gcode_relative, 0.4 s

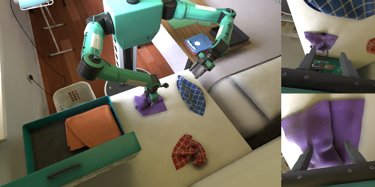R 498 -74 815, -4 0 -100, 100 -2 -4, 77. L 529 201 989, -1 -57 -82, 100 -1 0, 56. Base. Camera 1031 -426 1847, -49 25 -84, 43 90 3

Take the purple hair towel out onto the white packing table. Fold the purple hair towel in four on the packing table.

T1 G91 G1 X-4.4 Y-18.3 Z40.7 A0.0 B-2.4 C-8.4 S73.8
